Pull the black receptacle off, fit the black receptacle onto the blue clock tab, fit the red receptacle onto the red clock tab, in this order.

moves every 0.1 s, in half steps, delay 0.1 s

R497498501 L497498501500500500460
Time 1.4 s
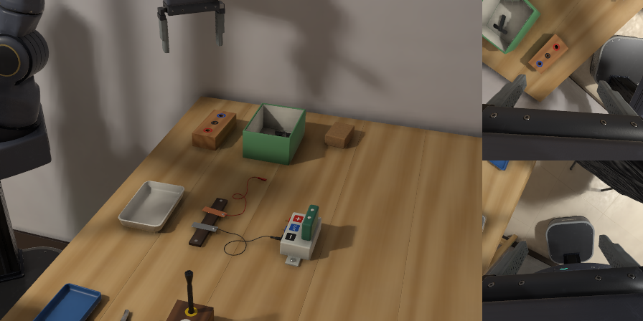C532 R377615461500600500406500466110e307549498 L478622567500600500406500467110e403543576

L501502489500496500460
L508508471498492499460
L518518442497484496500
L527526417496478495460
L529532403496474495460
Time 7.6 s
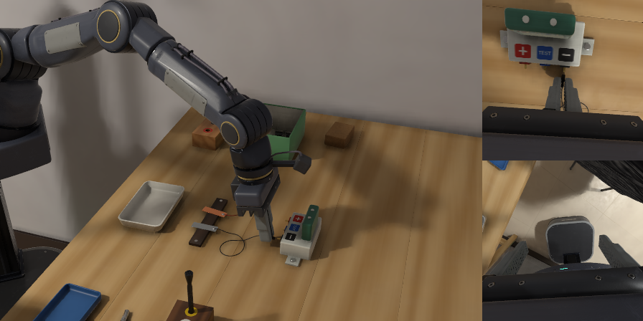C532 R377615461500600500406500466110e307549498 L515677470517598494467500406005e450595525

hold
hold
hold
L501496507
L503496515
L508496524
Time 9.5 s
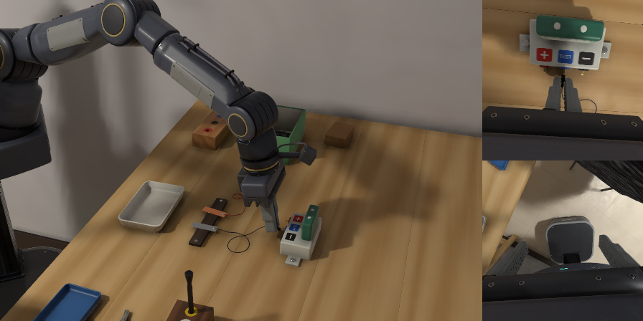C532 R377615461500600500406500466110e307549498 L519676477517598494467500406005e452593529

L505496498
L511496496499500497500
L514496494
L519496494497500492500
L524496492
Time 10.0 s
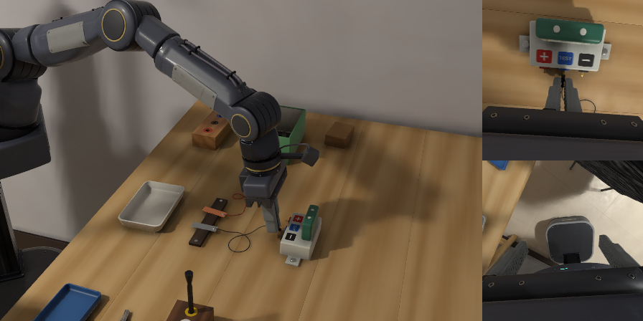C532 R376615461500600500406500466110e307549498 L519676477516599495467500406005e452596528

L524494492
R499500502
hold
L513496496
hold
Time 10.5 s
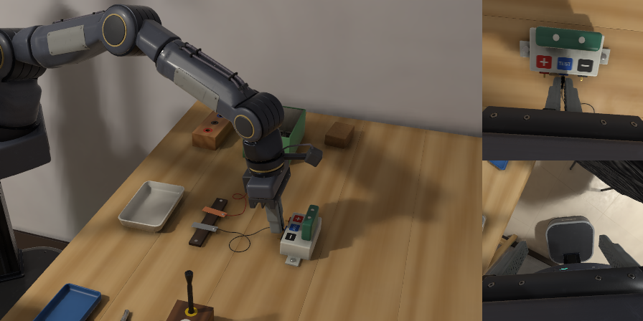C532 R376615461500600500406500466110e308549498 L521676476517598495467501405005e452597527

hold
L513492496
L513490496
L511488496
R497498501
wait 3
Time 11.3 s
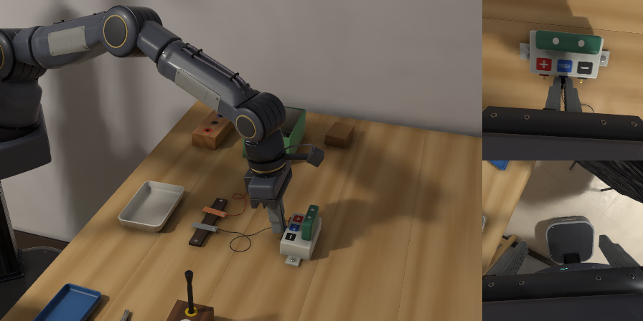C532 R377615461500600500406500466110e307549498 L521676476517598495467500406005e453598527

L506492496497500496500
L503496499499500497500
L498496499
L495496502501500498500
L495496502500500500500
hold
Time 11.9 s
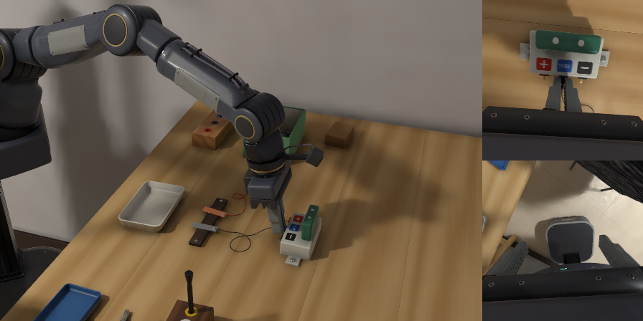C532 R377615461500600500406500466110e307549498 L521676476518598495467501406005e452597527

hold
L495496502500500500513
hold
hold
hold
hold
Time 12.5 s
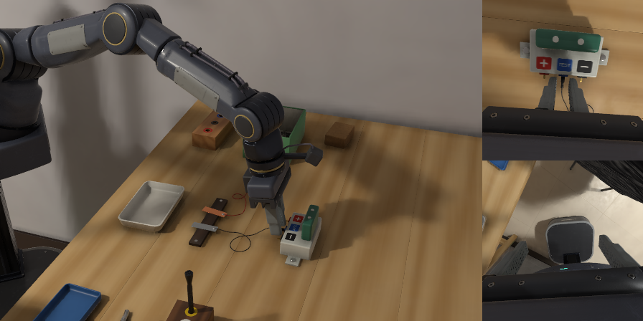C532 R377615461500600500406500466110e307549498 L521676476517598495467501405018e452596527

hold
L497488501
L497468501
L495450518499502502500
L492444547501504503500
L488456581504506506500
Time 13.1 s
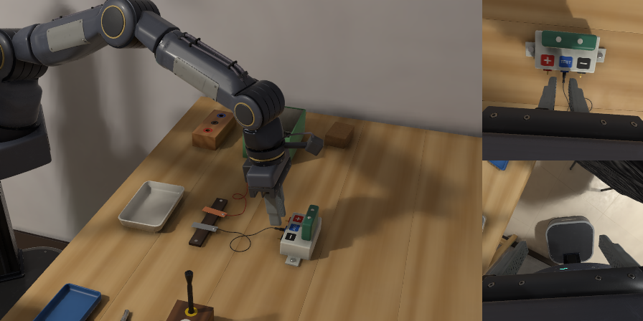C532 R377615461500600500406500466110e307549498 L520670478516598494466500406018e452594528

L483478599504508509500
L482496610504508511500e503458573
L482502610504508511500
L483500613504508509500
L483500608504510509500
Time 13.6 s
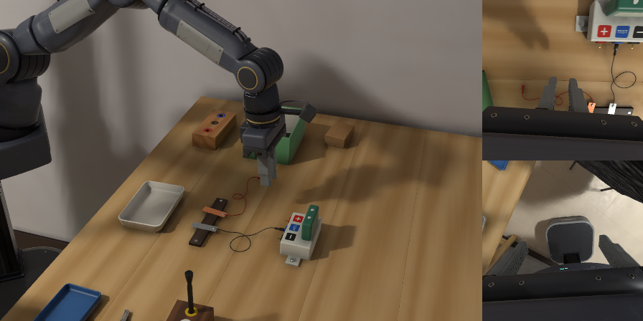C532 R377615461500600500406500466110e307549498 L517666504509600497460501408018e451580545

L486510603504508509500
L488526586503506508500
L491538558502504505500
L494538530
L496526507
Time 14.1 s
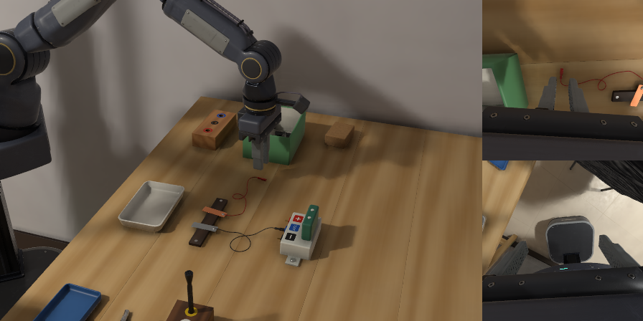C532 R377615461500600500406500466110e307549498 L514673525502600499455500411018e451577557

hold
hold
hold
L497504501
L497510501500502500500
L496520503
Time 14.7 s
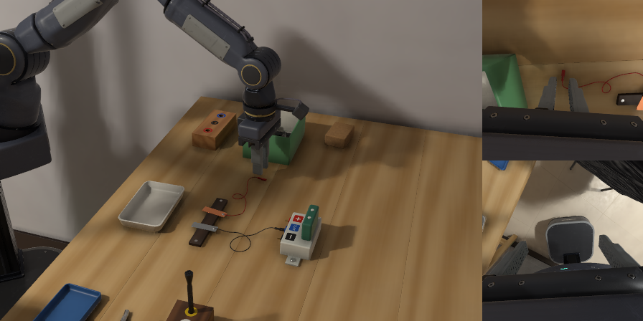C532 R377615461500600500406500466110e307549498 L514676525502600499455500411018e452578557

L496522503499502497500
L496518503
L497510501500502500500
L497504501
hold
